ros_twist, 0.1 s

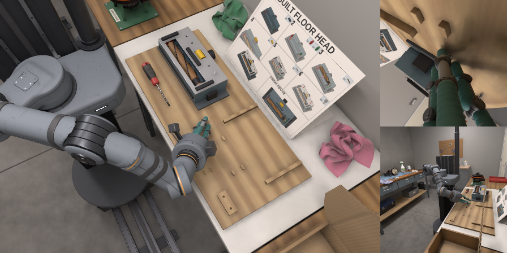R 289 380 33, -58 63 -52, 35 -38 -85, 19. Base. Camera 652 127 894, -39 22 -89, 49 87 0

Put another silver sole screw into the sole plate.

twist: {linear: {x: 0.000, y: 0.000, z: -0.005}, angular: {x: 0.03, y: 0.01, z: -0.02}}
gripper: {position: 0.009}
cmd_vel: {linear: {x: 0.000, y: 0.000}, angular: {z: 0.00}}
